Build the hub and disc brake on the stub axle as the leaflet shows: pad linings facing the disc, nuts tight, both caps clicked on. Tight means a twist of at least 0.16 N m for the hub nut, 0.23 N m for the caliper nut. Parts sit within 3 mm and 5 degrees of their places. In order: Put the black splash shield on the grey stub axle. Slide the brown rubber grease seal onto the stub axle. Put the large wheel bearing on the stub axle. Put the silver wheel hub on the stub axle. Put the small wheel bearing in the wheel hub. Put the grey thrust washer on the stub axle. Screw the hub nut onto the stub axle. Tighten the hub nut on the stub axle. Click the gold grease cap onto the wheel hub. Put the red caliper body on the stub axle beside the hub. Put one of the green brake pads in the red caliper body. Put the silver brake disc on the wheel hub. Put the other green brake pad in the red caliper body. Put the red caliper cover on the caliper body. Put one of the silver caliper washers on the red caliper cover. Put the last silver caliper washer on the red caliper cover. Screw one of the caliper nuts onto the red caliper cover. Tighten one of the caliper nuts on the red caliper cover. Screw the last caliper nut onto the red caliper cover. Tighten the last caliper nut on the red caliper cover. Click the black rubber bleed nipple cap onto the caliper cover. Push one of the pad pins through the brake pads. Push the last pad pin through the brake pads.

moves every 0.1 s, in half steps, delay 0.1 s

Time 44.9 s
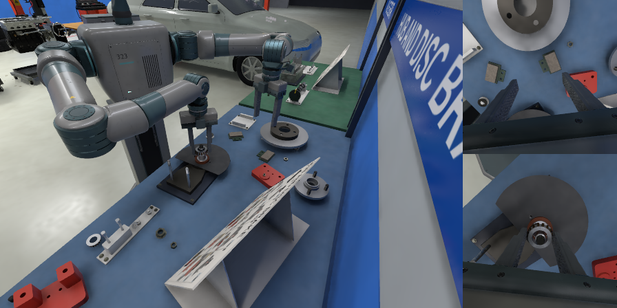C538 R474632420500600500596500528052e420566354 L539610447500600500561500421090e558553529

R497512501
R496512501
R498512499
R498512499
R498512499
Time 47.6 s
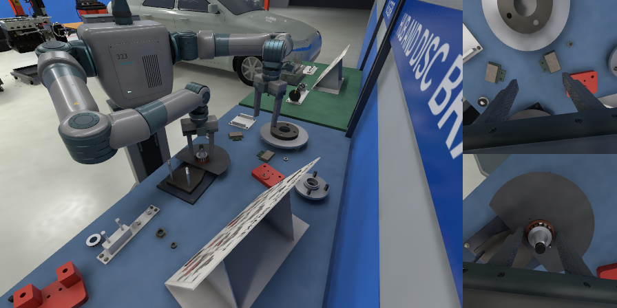C538 R474639420500600500596500528066e420571355 L539610447500600500561500421090e558553529

R497494501 L499498497500498500500
R497476501 L510502482500492500500
R497450501 L525506460500484500500
R498416499 L542512433500470500500
R490394493 L557516411500456500483
R461396471 L571520388501440498500
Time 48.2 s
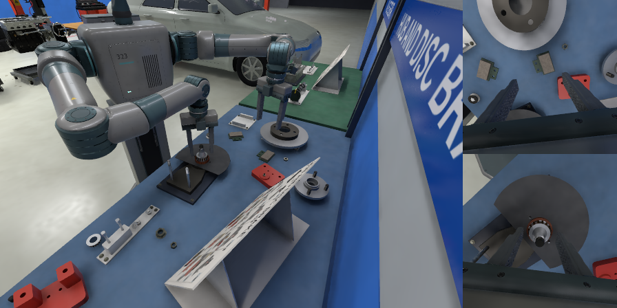C538 R474629420500600500596500528066e421564354 L544612439499600500571501430076e559554522

R428414448 L581522375501426498500
R400440425 L587524364499416497500e496506373
R385458414 L590526360499410497500
R378470407 L592528361499408496500
R376474407 L591528365499410496500
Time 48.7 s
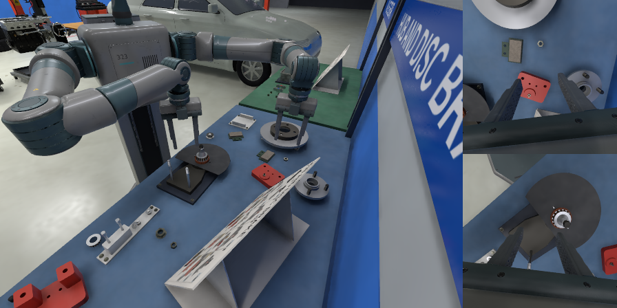C538 R457616407501600500596499528066e402557343 L561617413498600501597502477073e558555498

R377478405 L586530374499420496500
R376480407 L576530385499432496500
R378482409e331488464 L564530403499446497500
R385482414 L549530423497458495500
R396484423 L535530450497472495500
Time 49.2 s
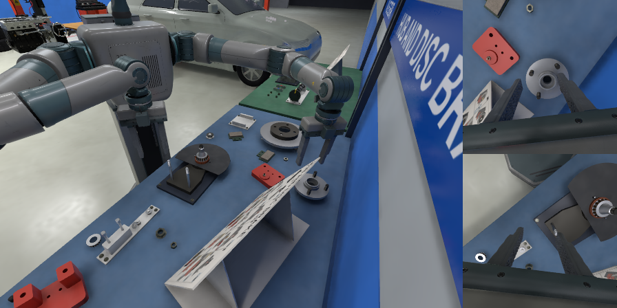C538 R434612388501600500596499528066e370555334 L575623391498600501598502522073e550557472

R413486437 L520530471497484495500
R433488452 L510522488
R454490467
R472494481
hold
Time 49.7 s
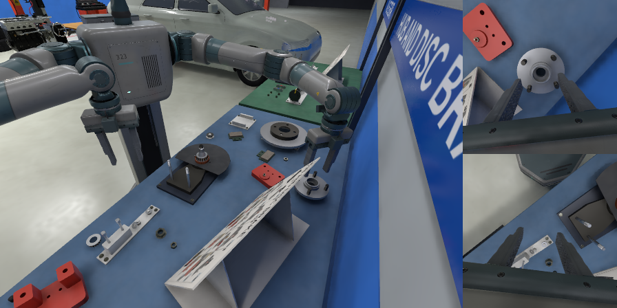C538 R421610379501600500596499528066e350554334 L578628387500600500596500529073e547559467

L499498502500500500500
hold
hold
hold
L499520502
L499542502
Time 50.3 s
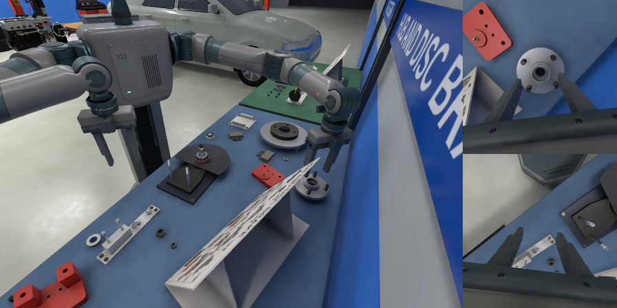C538 R420610378500600500596500528066e349554334 L578628387500600500596500529073e547559467

L499566502
L499572502
L499564502
L499548504
L499528504
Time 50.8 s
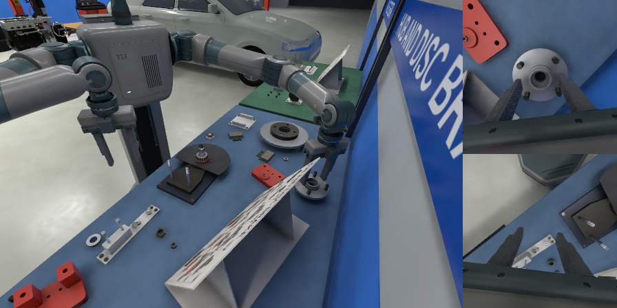C538 R420610378500600500596500528066e349554334 L578640387500600500596500529073e546566466

hold
hold
hold
L497498501500500500460
L497498501500500500460
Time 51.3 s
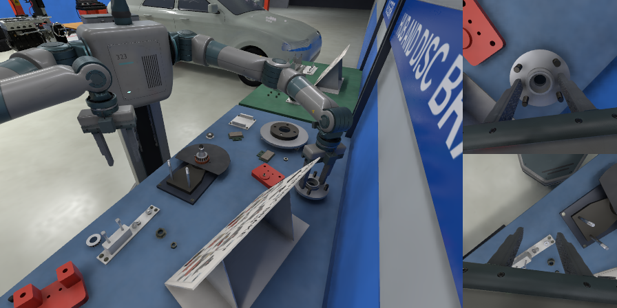C538 R420610378500600500596500528066e349554334 L578642387500600500596500529071e546567466

L497498501500500500460
L497498501500500500490
L497498501500500500490
L497498501500500500490
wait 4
L486480504500504500500
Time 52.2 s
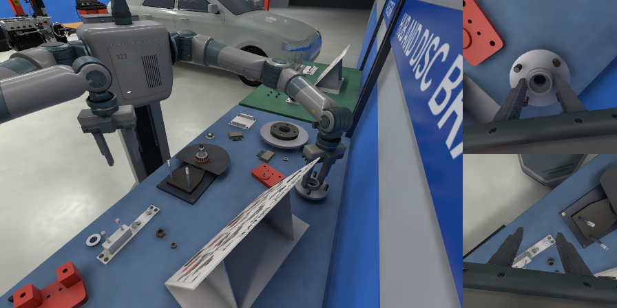C538 R420610378500600500596500528066e349554334 L578642387500600500596500529055e546567466

L470462509500510500500
L440446519500520500500
L412428527498530499500
L388416536498540499500
L374422540497546501500
